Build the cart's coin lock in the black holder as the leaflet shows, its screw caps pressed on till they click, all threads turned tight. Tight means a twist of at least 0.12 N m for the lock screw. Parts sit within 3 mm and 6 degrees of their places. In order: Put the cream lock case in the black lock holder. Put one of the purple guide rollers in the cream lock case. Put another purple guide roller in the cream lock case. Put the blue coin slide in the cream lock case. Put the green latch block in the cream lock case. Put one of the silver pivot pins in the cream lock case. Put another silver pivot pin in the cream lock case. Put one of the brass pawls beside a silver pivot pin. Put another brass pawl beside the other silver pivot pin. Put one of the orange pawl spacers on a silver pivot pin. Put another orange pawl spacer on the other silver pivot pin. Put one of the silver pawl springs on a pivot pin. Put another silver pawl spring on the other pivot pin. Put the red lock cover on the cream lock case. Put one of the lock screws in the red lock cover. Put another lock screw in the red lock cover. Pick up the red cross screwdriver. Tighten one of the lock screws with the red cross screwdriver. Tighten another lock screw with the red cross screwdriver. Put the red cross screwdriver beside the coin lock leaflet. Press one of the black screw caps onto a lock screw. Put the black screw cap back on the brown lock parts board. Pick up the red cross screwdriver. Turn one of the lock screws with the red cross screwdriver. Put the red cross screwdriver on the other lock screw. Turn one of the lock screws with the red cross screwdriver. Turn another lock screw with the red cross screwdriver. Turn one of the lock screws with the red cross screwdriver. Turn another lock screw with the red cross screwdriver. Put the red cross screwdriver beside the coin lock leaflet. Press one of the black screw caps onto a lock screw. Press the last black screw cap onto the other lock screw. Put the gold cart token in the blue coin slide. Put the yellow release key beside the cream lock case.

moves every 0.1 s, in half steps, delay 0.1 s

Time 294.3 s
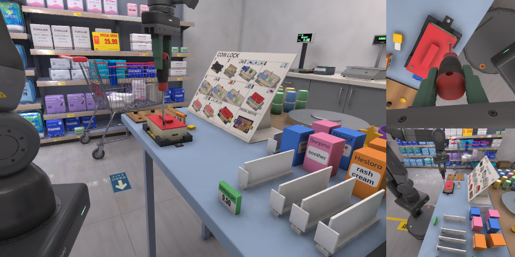C519 R478515404501600499471500404031e407436348

R499510498500560500500
R499508498500600500500
R499508498500618500500
R500510500499622502500
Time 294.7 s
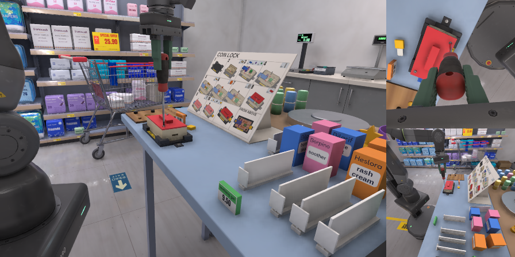C519 R478515403501600499429500429031e407436348

R500510500499622502500
R500510500499622502500
R498510499500622500500
R498510499500622500500
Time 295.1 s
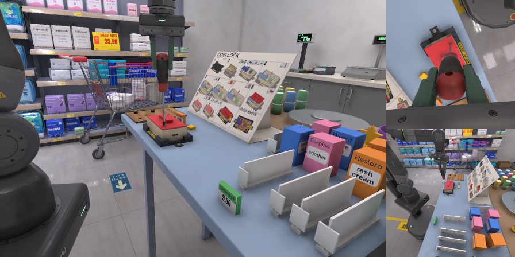C519 R478515403500600499400500509031e407436348

R498510499499622502500
R500510500499622502500
R500510500499622502500
R500510500499622502500
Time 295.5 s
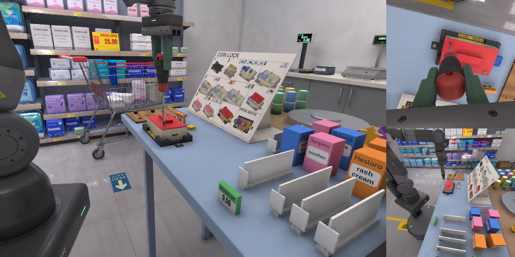C519 R477515404500600500443500582031e407436348

R500510500499622502500
R500510500499622502500
R498510499499622502500
R498510499499622502500
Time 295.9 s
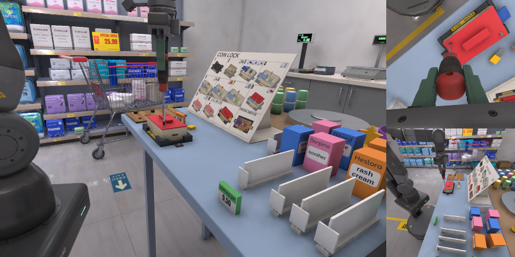C519 R477515404499600500527500596031e407436348

R500510500501622502500
R500510500501622502500
R500510500501622502500
R500510500499622502500
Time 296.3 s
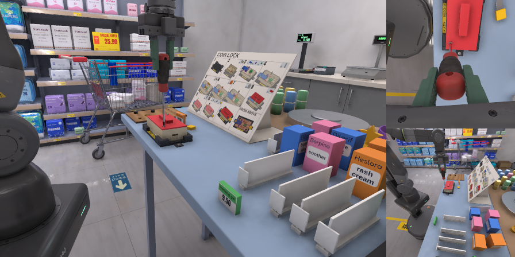C519 R478515404500600501592499540031e407436347

R500510500499622502500
R500510500500614500500
R500510500502574501500
hold
